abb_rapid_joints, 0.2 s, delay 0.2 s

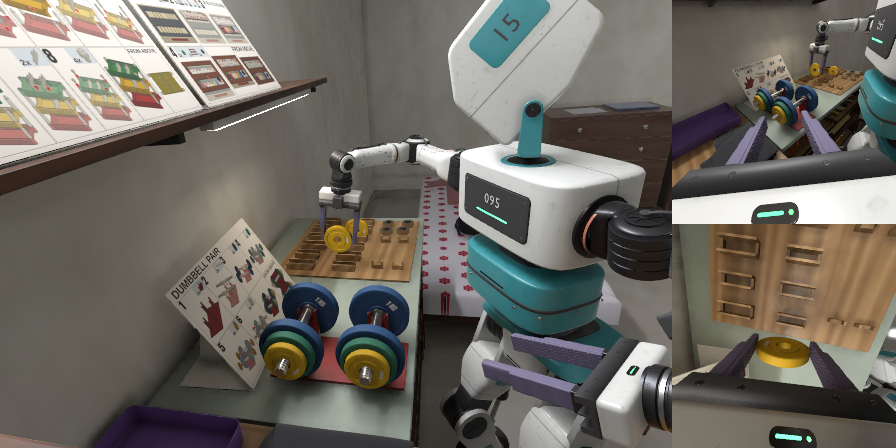R joints 98 95 -93 116 85 -90 -40, 359 -486 145, 12 -7 -99, -86 49 -14, 93. L joints 79 116 -85 123 -15 60 -88, 325 285 285, 36 -88 -30, -93 -38 0, 64. Torso joints 352. Base. Camera 638 640 695, -22 -89 -40, -96 28 -10
T_ROB_R: MoveAbsJ [97.9,95.5,-92.5,115.6,85.4,-90.0,-40.2], vmax, fine, tool0;
T_ROB_R: g_MoveTo 93.1;
T_ROB_L: MoveAbsJ [78.8,116.2,-85.4,122.9,-15.1,60.1,-88.1], vmax, fine, tool0;
T_ROB_L: g_MoveTo 63.8;
Set_torso [352.3];
Set_base [0.0,0.0,0.0];

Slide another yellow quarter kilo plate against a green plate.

T_ROB_R: MoveAbsJ [94.5,79.9,-93.6,114.8,84.7,-87.0,-25.4], vmax, fine, tool0;
T_ROB_R: g_MoveTo 79.1;
T_ROB_L: MoveAbsJ [78.8,116.1,-85.8,122.8,-15.1,60.1,-88.5], vmax, fine, tool0;
Set_torso [354.3];
